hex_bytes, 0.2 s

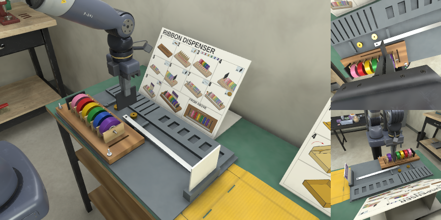R -124 459 688, 0 100 0, 69 0 -72, 5. Base. Camera 637, 1 61 79, 100 -1 0

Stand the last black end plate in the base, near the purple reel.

602935833800800800FF8800800800
